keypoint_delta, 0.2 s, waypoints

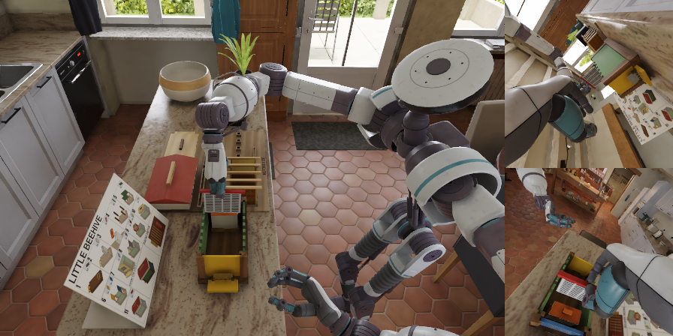R -89 770 752, 5 100 1, -6 2 -100, 0, tips 24 43 133, 27 70 136, 9 56 78. L 76 833 440, -97 -24 -1, -1 7 -100, 26, tips 21 -35 153, 29 -81 154, 6 -81 155. Base. Camera 1986, 1 66 75, 100 -2 0

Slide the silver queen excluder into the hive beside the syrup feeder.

R499504499503501507502501498t501506497i501495497m500500500 L500500500500500496500500505t500501501i500501500m500500500 B500500500
